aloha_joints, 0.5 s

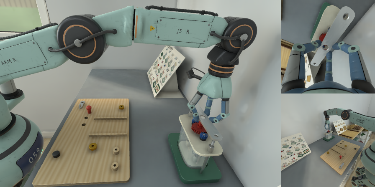R joints 4 60 27 1 87 -4, 692 -46 197, 1 1 -100, 100 0 1, 28, tips 0 -28 146, 15 12 143, -14 13 143. Torso joints 313. Base. Camera 439 -411 492, 9 86 -49, 100 -8 4
[0.071, 1.054, 0.474, 0.016, 1.523, -0.069, 0.20, 0.000, -0.028, 0.146, 0.015, 0.012, 0.143, -0.014, 0.013, 0.143, 0.313, 0.000, 0.000, 0.000]

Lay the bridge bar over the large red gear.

[0.068, 1.096, 0.407, 0.006, 1.563, -0.065, 0.10, 0.000, -0.014, 0.141, 0.010, 0.006, 0.140, -0.010, 0.005, 0.140, 0.313, 0.000, 0.000, 0.000]
